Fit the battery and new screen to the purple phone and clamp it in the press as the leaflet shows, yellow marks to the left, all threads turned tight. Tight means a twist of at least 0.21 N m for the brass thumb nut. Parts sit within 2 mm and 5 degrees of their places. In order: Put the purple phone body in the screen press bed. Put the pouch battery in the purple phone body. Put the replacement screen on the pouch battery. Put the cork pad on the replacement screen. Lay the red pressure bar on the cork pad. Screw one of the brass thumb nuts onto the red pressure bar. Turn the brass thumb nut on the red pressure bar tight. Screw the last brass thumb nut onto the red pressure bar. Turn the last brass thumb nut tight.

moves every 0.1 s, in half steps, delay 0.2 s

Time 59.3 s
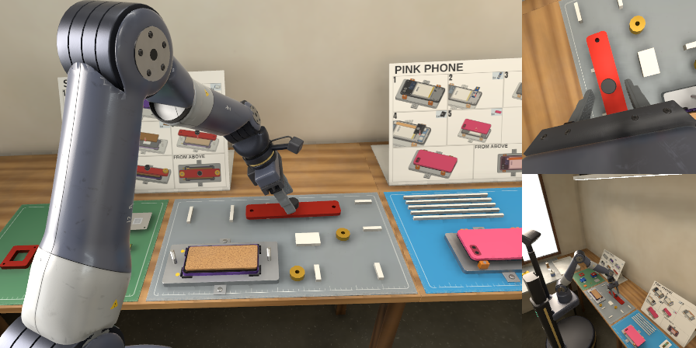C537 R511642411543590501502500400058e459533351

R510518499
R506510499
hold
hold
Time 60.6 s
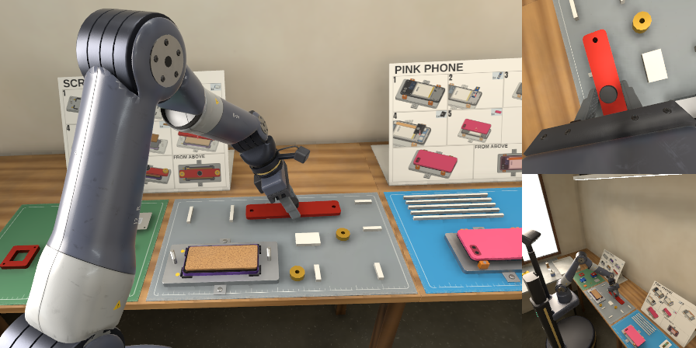C537 R514646411542591501502500400043e462536354

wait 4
R500468498
R497438496
R481418481
R460420461
R439446440
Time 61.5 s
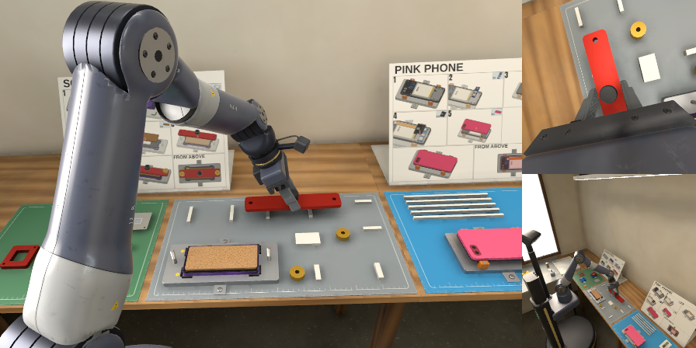C537 R513638410542591501502500400043e461533351

R427478428500502498500
R422494423
R420498421
R420500421500502502500
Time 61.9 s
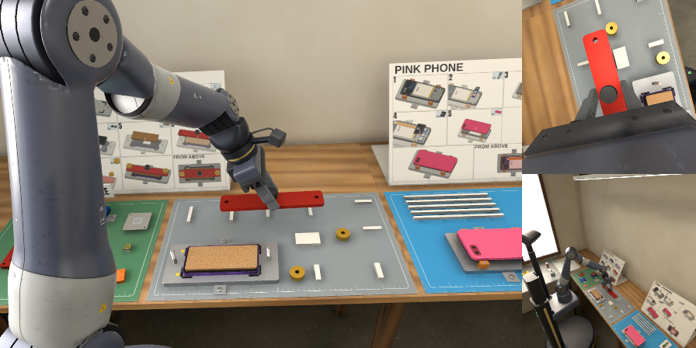C537 R499629397543590501502500400043e451523337

R420502423
R429508430
R439518440498502500500
R462528463
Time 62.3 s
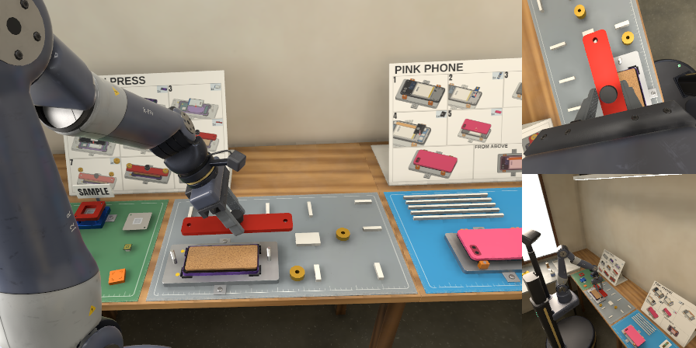C537 R482629380543590501501501400043e443518323

R485530484
R497520496
hold
hold
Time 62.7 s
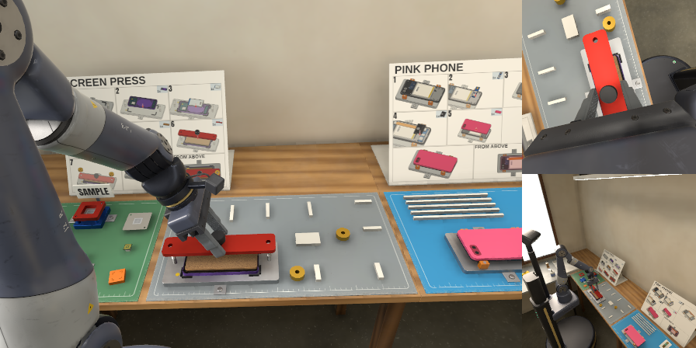C537 R475635373543590500500500400043e440517320

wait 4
R500502500
R498504500
R498506498
R500508498
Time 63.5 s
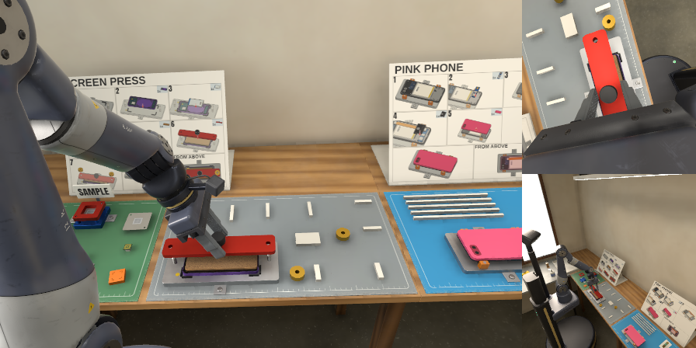C537 R475635374543590500500500400043e441517321

R502510500
R502512500
hold
hold
